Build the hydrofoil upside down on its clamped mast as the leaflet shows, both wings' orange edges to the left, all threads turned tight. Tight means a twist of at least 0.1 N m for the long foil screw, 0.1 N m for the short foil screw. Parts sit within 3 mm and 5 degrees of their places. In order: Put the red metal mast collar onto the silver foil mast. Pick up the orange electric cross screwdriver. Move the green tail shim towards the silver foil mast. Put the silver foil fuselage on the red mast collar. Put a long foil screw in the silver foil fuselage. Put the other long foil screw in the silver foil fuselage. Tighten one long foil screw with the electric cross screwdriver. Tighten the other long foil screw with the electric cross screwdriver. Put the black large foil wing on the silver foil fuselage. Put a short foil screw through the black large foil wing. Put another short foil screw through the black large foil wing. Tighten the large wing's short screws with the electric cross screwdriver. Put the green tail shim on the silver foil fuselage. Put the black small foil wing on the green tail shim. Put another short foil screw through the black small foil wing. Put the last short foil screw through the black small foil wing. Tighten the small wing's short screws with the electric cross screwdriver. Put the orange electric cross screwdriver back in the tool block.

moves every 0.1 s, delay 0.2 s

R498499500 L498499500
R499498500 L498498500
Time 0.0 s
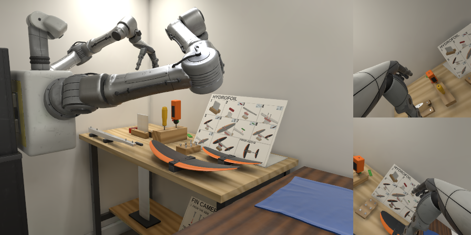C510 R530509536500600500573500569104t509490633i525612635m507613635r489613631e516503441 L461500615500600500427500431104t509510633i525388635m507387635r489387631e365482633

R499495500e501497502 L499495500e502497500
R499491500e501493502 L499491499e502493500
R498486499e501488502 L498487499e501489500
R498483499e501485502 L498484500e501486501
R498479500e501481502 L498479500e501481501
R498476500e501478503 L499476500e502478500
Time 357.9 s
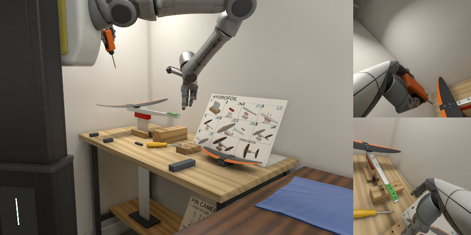C510 R512544575489599505519497598089t510499634i525605637m507604635r489543571e549443487 L406463633515592537446539425036t514476634i526424636m507423636r488433631e301397580

R516499477500471500500i500503498r500500501 Lt505464487r500499500
R515500479499475499500i500503498m500501500 Lt505464487
R513500481499479499500 Lt505464487
R512499483500480500500 Lt505464487r500501500
R514499480500476500500t500505501i500506498m500497500 Lt505464487r500502500
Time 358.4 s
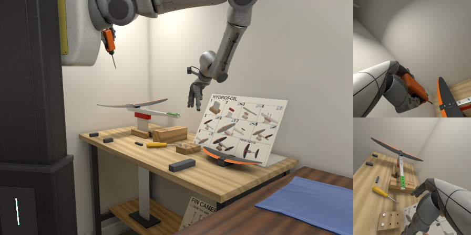C510 R520544565490600499472498596094t509495634i525603637m507607635r489544571e548439477 L406463633515592537446539425036t514475634i526424636m507423636r488432631e301397580

R517499477501471499500t500516502i500501500m500492500r500500497 Lt505464487r500501500
R519499475501468499500t500526502i500495501m500487500 Lt505463487r500499500
R519500475501467499500t499494498i501507498m500504500r500500501 Lt505463487r500498501
R517503476500467499500i501505498m500508500 Lt505464487r500499500
R516508477500468499500t498484498i500504498m500508500 Lt505464487
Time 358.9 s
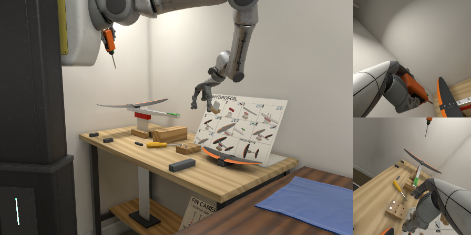C510 R529544555493600497429497570073t512511636i525603638m507599635r489544569e548441475 L406463633515592537446539425036t514475634i526424636m507423636r488432631e301397580

R514513479500468499500i500500499 Lt505464487
R513518481501468500500 Lt505464487r500501500
R512521483501468500500 Lt505464487r500502500
R511523483501468500500 Lt505464487r500501500
R511524484501467499500 Lt505463487r500498500
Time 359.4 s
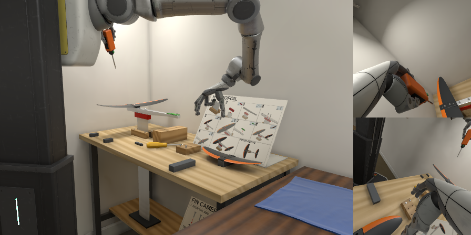C510 R537552545495600497402496520095t510495634i526607635m507607635r489544571e549452478 L406463633515592537446539425036t514475634i526424636m507423636r488433631e301397580

R511524484501467499500 Lt505463487r500497501
R511524484500467499500 Lt505464487r500499500
R510523484501468499500 Lt505464487r500502499
R510522485501469499500 Lt505464487
R510520486501472499500 Lt505464487
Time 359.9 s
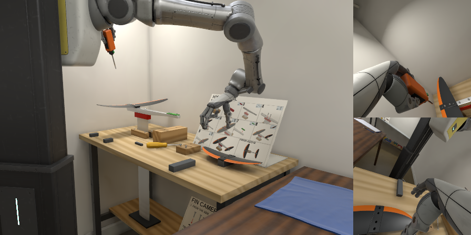C510 R543564537496600498407496464095t510495634i526607635m507607635r489544571e549465486 L406463633515592537446539425036t514475634i526424636m507423636r488432631e301397580

R507516490500478498500 Lt505463487
R504511493500484498500 Lt505463487
R502505496 Lt505463487
R500501498500497499500 Lt505463487
R499499499 Lt505463487
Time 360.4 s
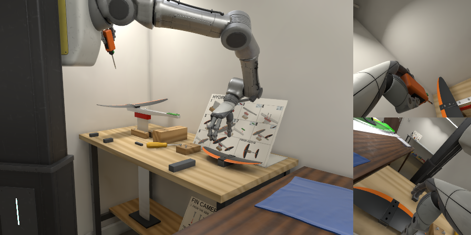C510 R547572532497600498425497434095t510495634i526607635m507607635r489544571e548470490 L406463633515592537446539425036t514475634i526424636m507423636r488433630e301397580

Lt505463487
Lt505463487
Lt505463487
Lt505463487
Re501495509 Lt505463487
Re501488512 Lt505463487
Re501486514 Lt505463487
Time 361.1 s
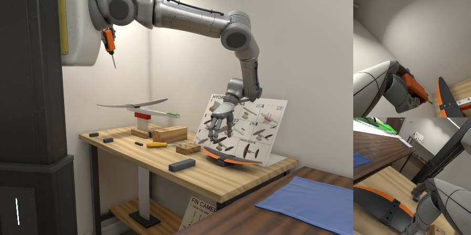C510 R547572532498600498425497434095t510495634i526607635m507607635r489544571e548469491 L406463633515592537446539425036t514475634i526424636m507423636r488433630e301397579

Re501488516 Lt505463487
Re500487515 Lt505463487r501501500
Re500490515 Lt505463487
Re499489515 Lt505463487
Re499492515 Lt505463487r500500501
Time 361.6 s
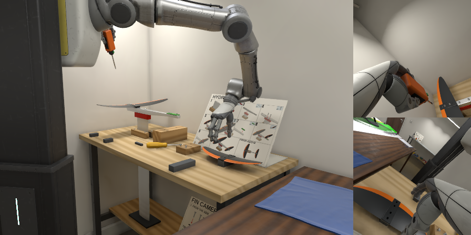C510 R547572532498600498425497434095t510495634i526607635m507607635r489544571e549461498 L406463633515592537446539425036t514475634i526424636m507423636r489433631e301397579

Re499493515 Lt505463487
Lt505463487r500498500
Lt506463487r500497500
Lt506463487r500498500
Lt506464487r500503499
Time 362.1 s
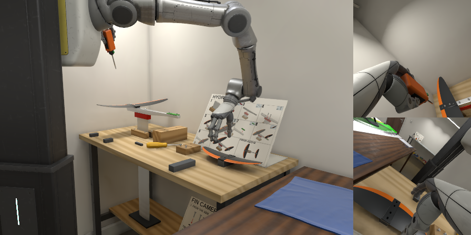C510 R547572532498600498425497434095t510495634i526607635m507607635r489544571e548457502 L406463633515592537446539425036t514475634i526424636m507423636r488432631e301397579

Lt506464487
R501503496 Lt506463487r500502500
R505513489 Lt506463487r500500501
R508525483 Lt506463487r500499501
R510535481 Lt506463487r500497501
R508537484 Lt506463487
R504532491 Lt506463487r500498500
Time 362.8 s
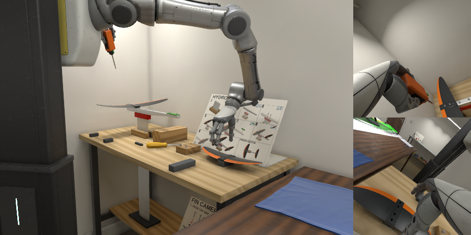C510 R550579528498600498425497434095t510495634i526607635m507607635r489544571e547465502 L406463633515592537446539425036t514475634i526424636m507423636r488433632e301397579

R500521496501499499500 Lt506464487r500500499
R499509499 Lt506464487r500501499
Lt506464487r500503499
R499499499 Lt506463487r500504499
Lt506463487r500502500
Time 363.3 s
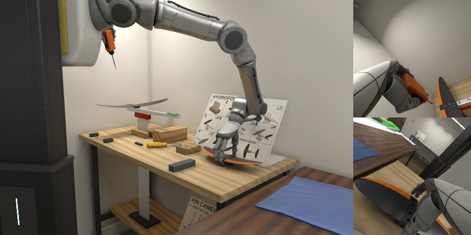C510 R552592525498600498425497433095t510495634i526607635m507607635r489544571e546473503 L406463633515592537446539425036t514475634i526424636m507423636r488432631e301397579

R499499499t500501500i500496500m500497500 Lt506463487r500499500
Rt501503500i500495500m500495500 Lt506463487r500497501
Ri500495500 Lt506463487
Rt500503500i500495500m500495500 Lt506463487r501500500
Rt500503500i500495500m500495500 Lt506464487
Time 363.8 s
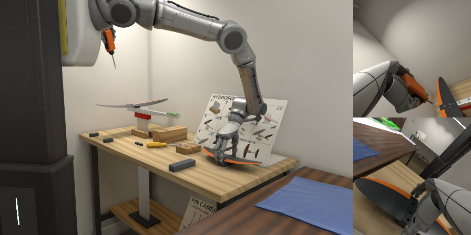C510 R552592525498600498425498433089t510498634i526603635m507603635r489544571e546473503 L406463633515592537446539425036t514475634i526424636m507423636r488432631e301397579

Ri500495500m500495500 Lt506463487
Rt500502500i500495500m500495500 Lt506463487r500501500
Rt500502500i500501500m500495500 Lt506463487
Rt500502500i500501500m500500499 Lt506463487
Rt500498500i500499500 Lt506463487r500499500
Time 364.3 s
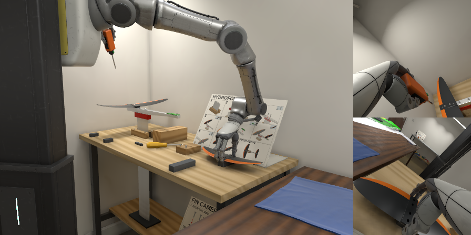C510 R552592525498600498425498433079t511502634i526597635m507596636r489544571e546473503 L406463633515592537446539425036t514475634i526424636m507423636r489433631e301397579

Rt500504500i500495500m500496499r500500499 Lt506463487
Rt500512500i500492500m500493500r500500497 Lt506463487
Rt500517500i499490500m500491500 Lt506463487r500502500
Rt500515500r500500497
Rt500517500i499489500m500489499r500500497
Rt500517500r500500497 Lt506463487r500497500
Rt500517500r500500497
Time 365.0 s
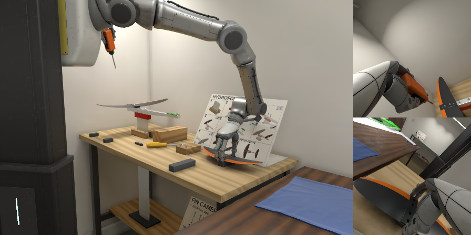C510 R552592525498600498425498433075t511504634i525595635m507595635r489544568e546473503 L406463633515592537446539425036t514475634i526424636m507423636r488433631e301397579

Rt500517500r500501497 Lt506463487r500499500
Rt500517500r500501497 Lt506464487r500504499
R499495499t500517500r500501497
R499486500t500517500 Lt506463487r500502500
R498476501500502500500t500517500r500501498 Lt506463487r500498501
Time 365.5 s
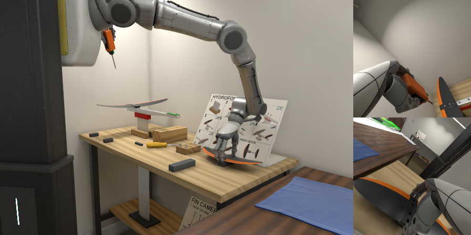C510 R552592525498600498425498433075t511504634i526595635m507595635r489545563e546472503 L406463633515592537446539425036t514476634i526424636m507423636r488433631e301397579

R495467503500505500500t500518500
R492460507500509500500t500518500r500501499 Lt506463487r500497501
R488454512500513500500t500518500
R486452516500517501500t500518500e503466490
R484451517500519501500t500518500 Lt506463487r500500499
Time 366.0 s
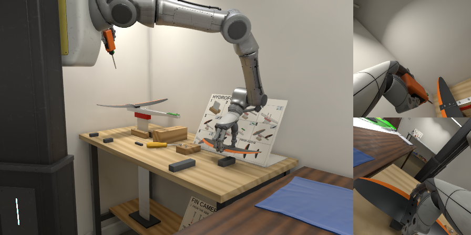C510 R550577527499600499420498440075t511503634i526594635m507594635r489546560e549459498 L406463633515592537446539425036t514475634i526424636m507423636r488432632e301397579

R484451518500520501500t500518500
R484451518500519501500t500518500 Lt506463487r501502499
R484453518500519501500t500518500 Lt506463487r501504499
R483454519500519501500t500518500
R481460522501520501500t500518500 Lt506463487r500502500
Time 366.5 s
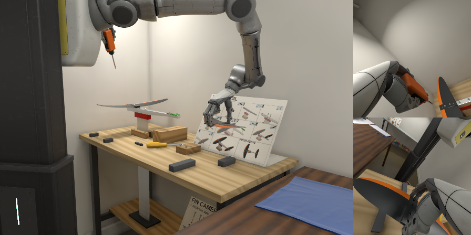C510 R543555535499600499406498466075t511503634i526594635m507594635r489546560e549445492 L406463633515592537446539425036t514475634i526424636m507423636r488432631e301397579

R478469526501520501500t500518500 Lt506463487r499500500
R473479531500519501500t500518500i500491500
R469488535500519501500t500518500 Lt506463487r500499500
R467494539501519501500t500518500
R466498540501519501500t500518500 Lt506463487r501501500
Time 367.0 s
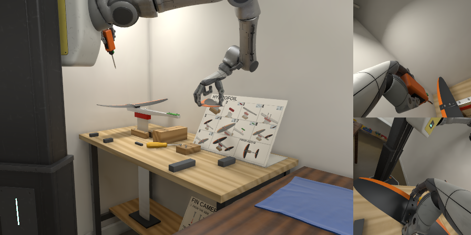C510 R532537550498600500400498503075t511503634i526594635m507594635r489546560e548435487 L406463633515592537446539425036t514475634i526424636m507423636r488433631e301397579

R466499540501519500500t500518500
R466498541501519500500t500518500
R465498541501519500500t500518500e500508522
R465499540501519500500t500518500e499507525 Lt506463487r500499500
R466500540501520500500t500518500
